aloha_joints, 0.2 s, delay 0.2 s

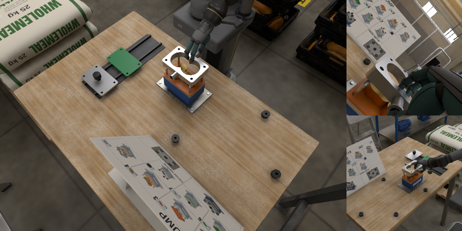R joints 3 -9 50 124 -59 38 91, 408 243 1007, 30 -1 -95, 95 0 30, 34, tips 13 17 104, 22 63 105, 4 63 106. Torso joints 487. Base. Camera 825 564 1603, -30 -32 -90, -70 72 -2
[0.047, -0.158, 0.875, 2.161, -1.034, 0.659, 1.583, 0.42, 0.013, 0.017, 0.104, 0.022, 0.063, 0.105, 0.004, 0.063, 0.106, 0.487, 0.000, 0.000, 0.000]

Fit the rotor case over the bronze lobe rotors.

[0.072, -0.146, 0.925, 2.196, -1.167, 0.677, 1.723, 0.23, 0.016, 0.049, 0.092, 0.019, 0.044, 0.100, 0.004, 0.045, 0.099, 0.487, 0.000, 0.000, 0.000]
